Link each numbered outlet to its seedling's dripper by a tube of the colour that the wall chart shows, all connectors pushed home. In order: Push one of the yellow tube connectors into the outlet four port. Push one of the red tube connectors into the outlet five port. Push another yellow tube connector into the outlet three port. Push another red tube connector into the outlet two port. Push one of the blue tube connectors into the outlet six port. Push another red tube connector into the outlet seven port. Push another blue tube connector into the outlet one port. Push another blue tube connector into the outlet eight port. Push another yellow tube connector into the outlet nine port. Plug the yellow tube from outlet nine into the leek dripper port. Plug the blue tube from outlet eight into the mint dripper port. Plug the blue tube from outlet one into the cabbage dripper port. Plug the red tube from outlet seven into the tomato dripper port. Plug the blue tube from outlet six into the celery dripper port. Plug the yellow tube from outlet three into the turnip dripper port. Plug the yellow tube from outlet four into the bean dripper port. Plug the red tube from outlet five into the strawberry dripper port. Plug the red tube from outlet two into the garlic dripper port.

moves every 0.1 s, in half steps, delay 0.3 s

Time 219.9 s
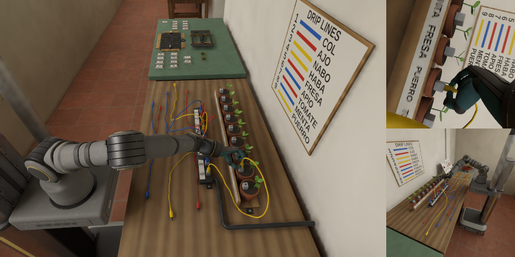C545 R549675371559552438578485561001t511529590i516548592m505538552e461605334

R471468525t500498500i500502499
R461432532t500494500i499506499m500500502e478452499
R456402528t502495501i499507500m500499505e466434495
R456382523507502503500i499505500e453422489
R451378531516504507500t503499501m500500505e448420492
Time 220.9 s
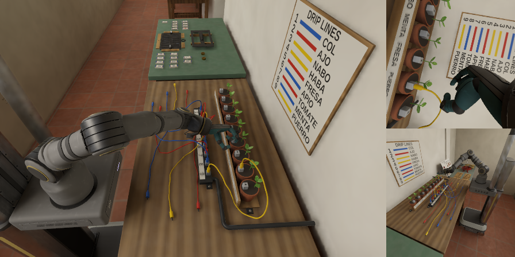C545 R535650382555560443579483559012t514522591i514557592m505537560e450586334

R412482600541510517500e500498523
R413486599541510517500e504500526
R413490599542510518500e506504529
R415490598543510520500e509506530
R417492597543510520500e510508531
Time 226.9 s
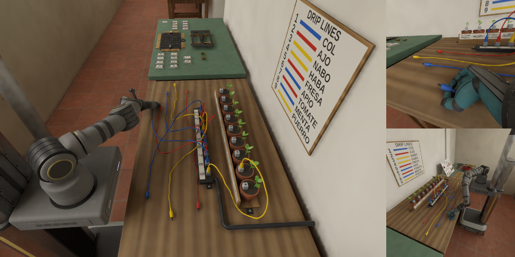C545 R443701501497567574600507499004t514527591i515551592m505537562e439634398

Rt501504498i501495498m500500498
Rt501507496i501493496m500500497
Rt501507497
Rm500500497
hold
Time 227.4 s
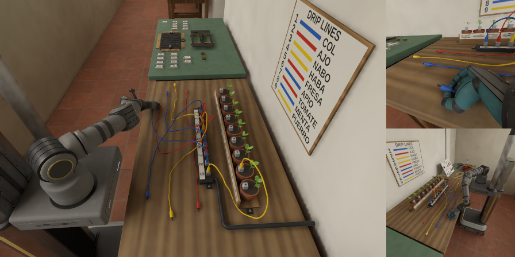C545 R443701501496567574600507499003t514527590i515548591m505537560e439634398

Rm500500497
hold
Rt501505498i501495498m500500497
Ri501496498
R501488497t501507497i501494497m500500498
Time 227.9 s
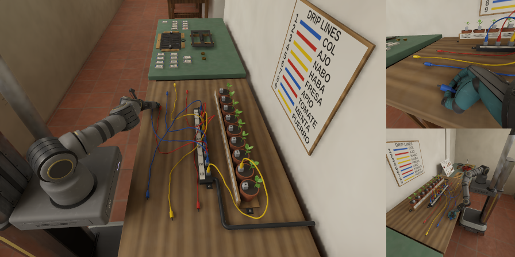C545 R443701501496567574600507499003t515527590i515548591m505537556e439634398

R501468497t501508497i502492496m500501498
R506436494499500498500
R514406489496498498500t500505498i500495498
R527386476487496494500m500500499e534428472
R541378465476494492500t501506497i500494497e535416462
R554378454465492486500t501507497i501493496e532418456
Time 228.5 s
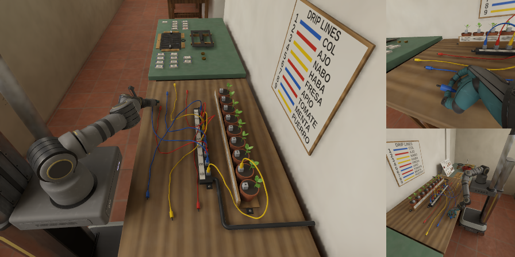C545 R444693500496567574600506499003t514527590i517548592m505538553e442629396

R561380450460490485500t502509496i502492495e521414458
R565388445456488483500t502510496i502491495e516422457
R565396442454488484500t502511495i502490494
R569408440454486484500t501512495i501489494
R571418436456488483500
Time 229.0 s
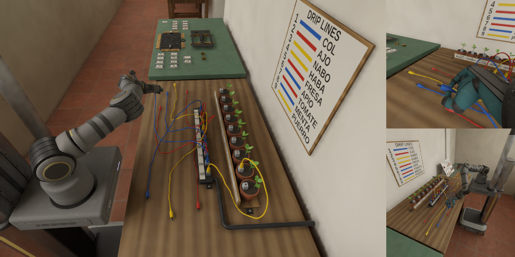C545 R454669491500582557600497504002t515528590i516547591m505538552e448611388

R575430434456488483500t501510495i500490494
R576442433455488481500t502511494
R580454431453488482500t503512493i498489493
R579462429454488484500
R580468428456488483500t504512494
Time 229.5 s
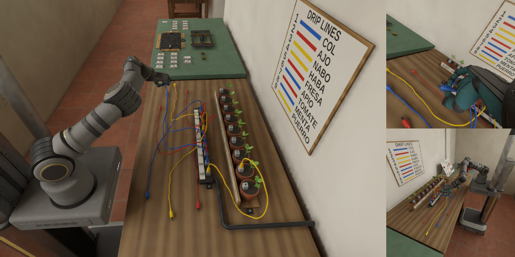C545 R471652476508596525598487517002t513528591i521546591m505538552e449600380

R579474427456488483500
R579480427456488483500e508490479
R581486426456488483500e509494478
R581490426455488481500e509496480
R583494425455488481500
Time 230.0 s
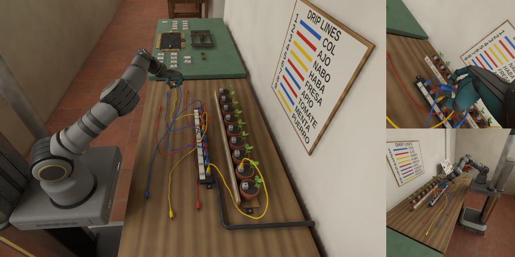C545 R487647462519598498594483529002t514528591i519547591m505538552e450596374

R581496423455488481500
R585500421456488483500
R585504421456488483500t505512493
R588506419456488483500
R592508417456488483500
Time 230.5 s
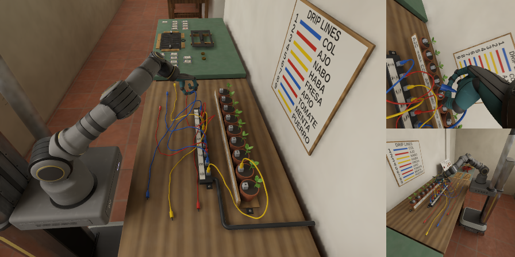C545 R504645445533589469588483543002t514528591i519547591m505538552e451594370

R596510412456488483500t503511495i498490494
R599516410458488482500t503512494i499489493
R600524407458488482500t502509496i497491495
R598538412464490485500t503510495i497490494e523526476
R595556419474492488500t500506498i499494497e528540480
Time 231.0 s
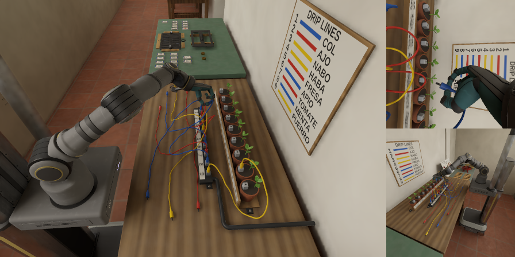C545 R524647427547571447582488556002t516528591i521547592m505538552e454595365

R583574433484496493500t499505498i500495498e529552486
R570588449t498507497i501495497
R546588469t499508496i501493496
R524576482t500509496i502492495
R509552492t500510495i502491494
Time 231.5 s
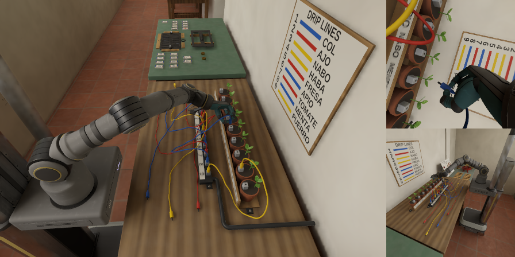C545 R544658411554556437579493561003t517527591i515548592m505538552e459603362

Rt500506497i501494496
Rt500505498i501495497
hold
Rt499505498
hold
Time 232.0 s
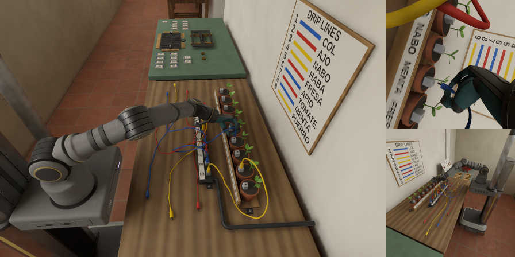C545 R547669409555556437578492562003t517528590i515548592m505538552e461609363

R501500497498500501500
R502502499492500505500
R502504499486500511500
R503504501481500514500
R500506500479500516500
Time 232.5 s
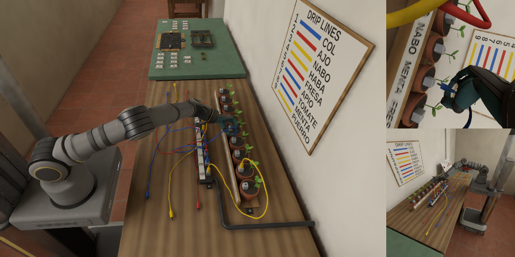C545 R547669409554555436578495562003t516528590i516548592m505538552e461609363

R500508500483500511500
R500510500
R500512500
R499512498
R501510497i500493497
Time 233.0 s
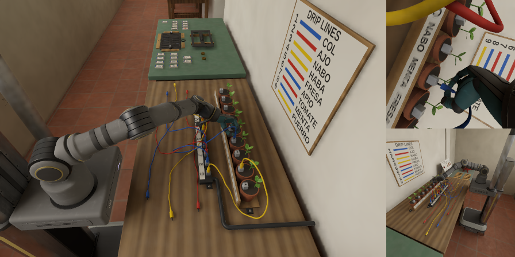C545 R547671409550551430578508562003t516528590i516548592m505538552e460613367

Rt501507497i501492496
R501504497t501508496i502491495
Rt501509496i502491495
Rt501510496i502489494
Rt501511495i501488493
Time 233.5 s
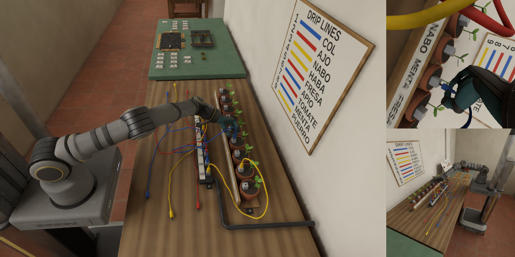C545 R547672409550551430578508562002t515528590i516548592m505538552e461614367

hold
hold
R498506497503498498500t502516492i503484489
R497510495508498495500t502518490i503482486
R497514495508500495500t502519489i503481486
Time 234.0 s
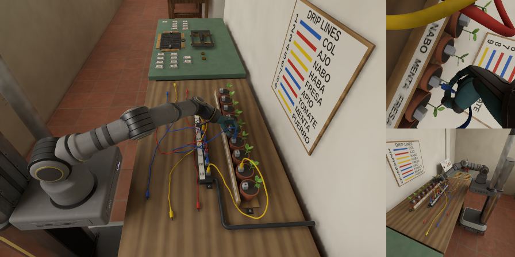C545 R547672409550551430578508562002t516528590i517548592m505538552e461614367

R498514497507500496500
R498516497504492500500
R498518497503484501500
R500518496503478501500
R500520496501476502500
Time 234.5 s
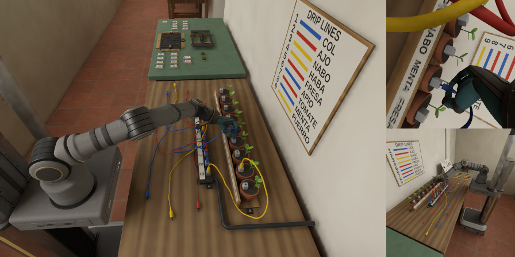C545 R547673409552552433578503563001t514529590i515548592m505538552e461613366

R498520497501476502500
R498520497499476503500
R498518497
hold
hold
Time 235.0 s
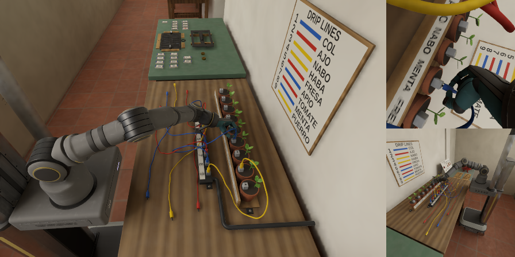C545 R547674410563553443567501574001t512529589i515548592m505538552e461609360

hold
hold
R500510496502502503500
R501510494508506505500e506510494
R501510494509510504500
R500510493507512500500
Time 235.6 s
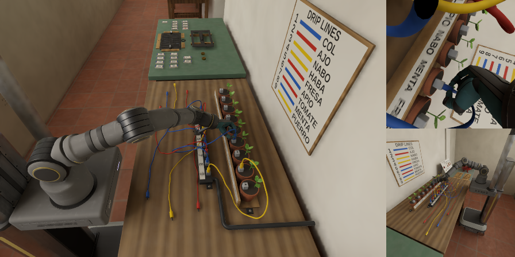C545 R547675410564553445564502577001t513529589i515548592m505538552e461608359

R499512494505512497500
R499512494501512494500
R500512496497512495500
R500512496493514497500
R500512496491514501500
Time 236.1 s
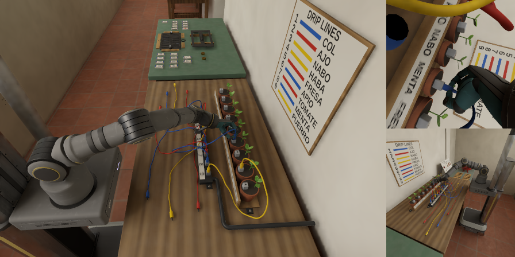C545 R547675409561555443570497572001t512529590i516548592m505538552e462610360

R501512497493512504500
R500512496495512508500
R501512494499512510500
R501512494501508506500
R499512494504504502500
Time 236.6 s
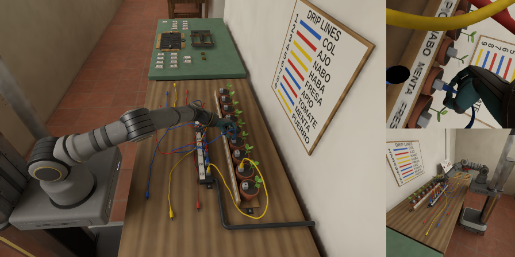C545 R547675409556553436576500565001t512529590i516548592m505538552e461613364

R499512494
R499512494502502499500
hold
hold
hold
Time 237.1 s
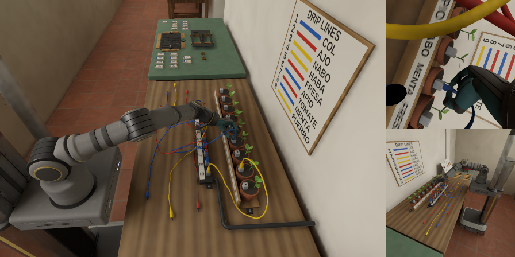C545 R547675409553554435578499563001t512529590i515548592m505538552e461613365

hold
hold
hold
hold
hold
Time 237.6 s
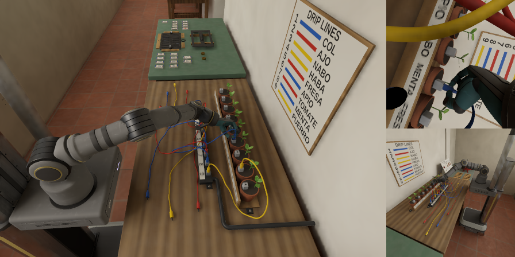C545 R547675409553554435578499562001t512529590i515548592m505538552e461613365

hold
hold
hold
hold
hold
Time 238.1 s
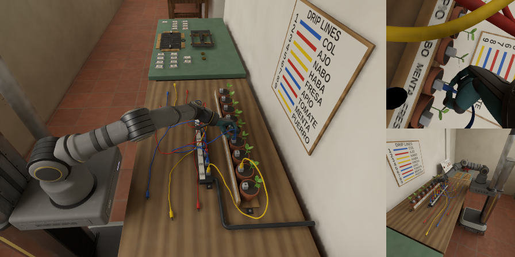C545 R547675409553554435578499562001t512529590i515548592m505538552e461613365

hold
hold
hold
R500506496498500504500t503510495i502490495
R500502496t499500500i500499500
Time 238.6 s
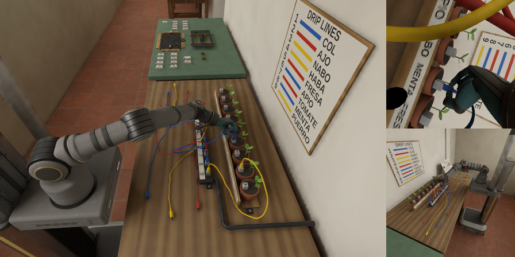C545 R547675409553554435578499562001t512529590i515548592m505538552e461613365

R500500496t500499500i499500500
R500500496498498501500t500498500i499501500
R492490503500492500500t501498500i500502500
R484480512500482500500t500497500i500502500
R475466525500472500500t500494501i499507499m500499504
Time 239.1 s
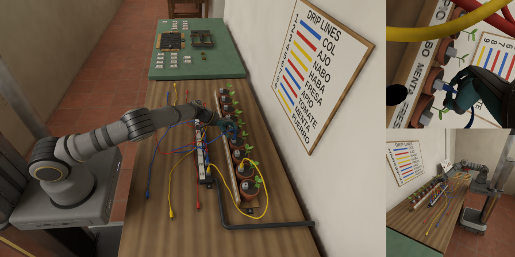C545 R547675409552554434578501562004t512527590i515550592m505538552e461613365

R470452531500468500500t501496500m500498506
R474442523500476500500t502498500i499504499m500498506
R481432512m500500505e487454475
R483412499m500501504
R479396489
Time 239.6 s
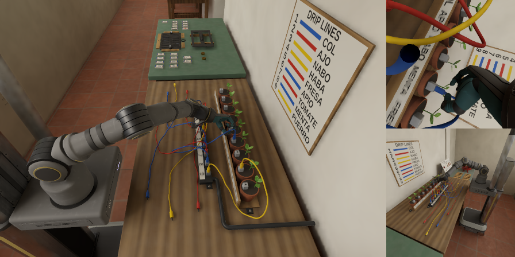C545 R543668414563554444566501575012t513522590i514557591m505536558e460604360

R472396459501502502500
R469410425501504502500m500500501
R472432395501510502500e453424428
R474450379501514502500e448432429
R476466371502516503500e445440435
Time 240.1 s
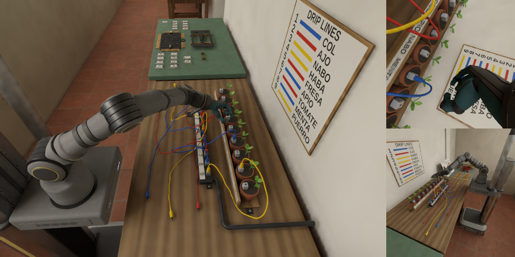C545 R538649410563554445565501576012t514522590i514557591m505537562e454590353

R475476367502518503500e439444444
R476484364502520503500e437450452
R476488364502522503500e435456460
R476492364500522504500e435460468
R476494364500522504500e436464477
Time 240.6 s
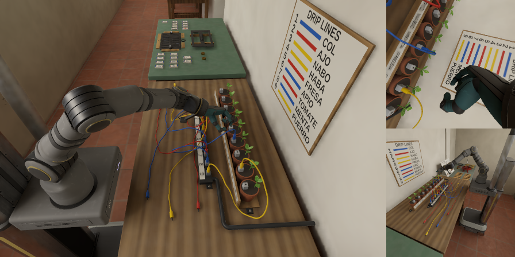C545 R532641383557556440573500569012t514522590i514557591m505537562e442577339

R476498364502522503500e437466483
R476498364502520503500e440470491
R477498366502520503500e443474496
R477498366502520503500e448478500
R476500368502518503500e454484503
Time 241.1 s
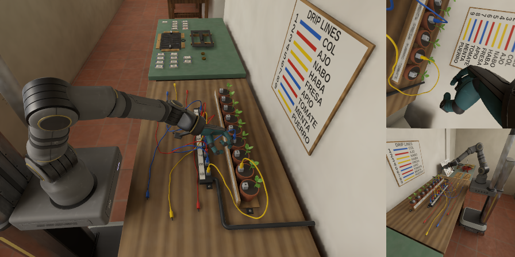C545 R527640355546558433582501557012t514522590i514557591m505537562e428569334

R476500371502516503500e462486503
R479500388501514502500e471490502
R484500411501512502500e479494501
R491502444e490498499
Re494500499
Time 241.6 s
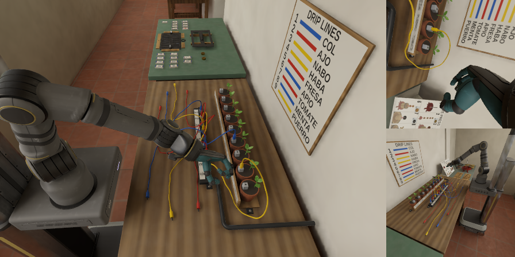C545 R522639328536560428589502547012t514522590i514557591m505537562e418565334

R499500491
hold
hold
hold
hold
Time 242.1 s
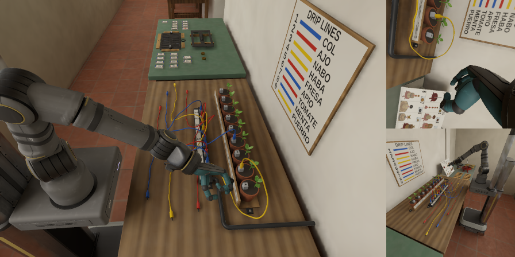C545 R520640321534560428590502544012t514522590i514557591m505537562e417565334

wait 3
B500502500
B500507500
B499515500
B498525500
B498533500
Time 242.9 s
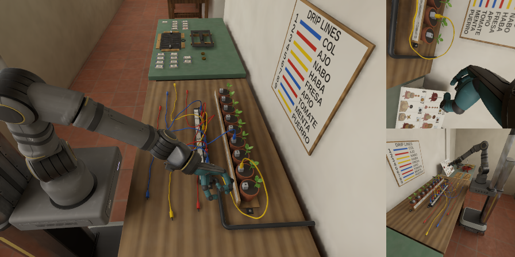C545 R520640321534560428590502544012t514522590i514557591m505537562e417565335

B498541500
B497548500
B497555500
R499500503 B496560500
B496565499
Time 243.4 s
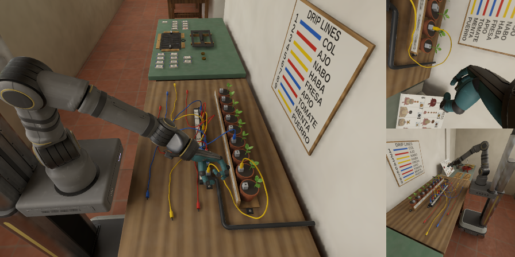C545 R519640337534560428590502544012t514522590i514557591m505537562e415565353

B496569499
B496572500
B496573500
B496574500
B496574500
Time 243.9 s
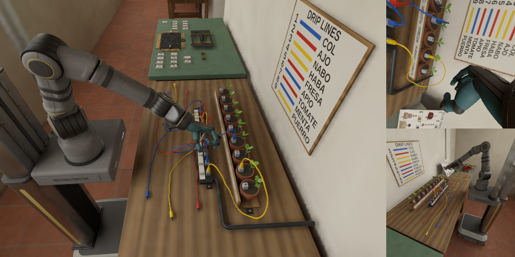C545 R515640369534560427590502544012t514522590i514557591m505537562e411565387

B495573500
B495571499
B496567499
B497563500
B497558500
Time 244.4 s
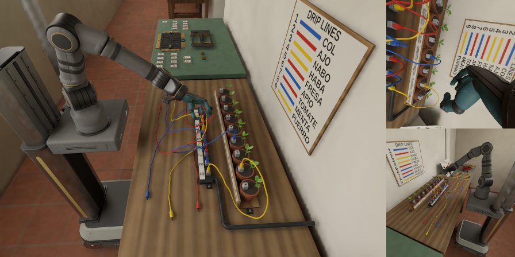C545 R511640407533560427590503544012t514522590i514557591m505537562e407565424

B497552500
B497544500
B497537500
B498529500
B499521500
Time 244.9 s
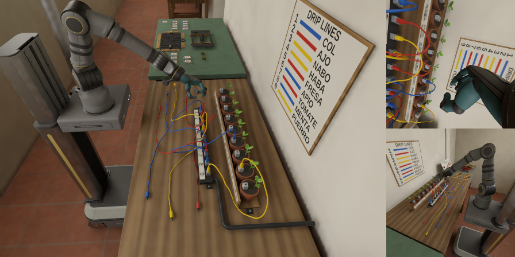C545 R507640438533560427590503543012t514522590i514557591m505537562e404565453

B500512500
hold
hold
hold
hold
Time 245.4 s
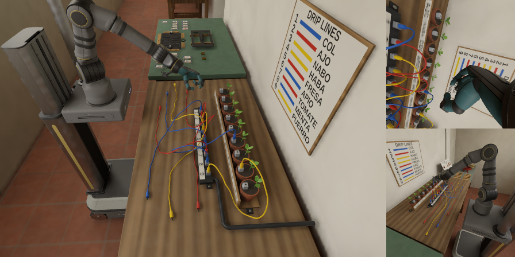C545 R506640449533560427590503543012t514522590i514557591m505537562e403565463

R492502479500502500500
R486506455500504500500
R488512420501508502500
R493516398501510502500
R483518383502514503500
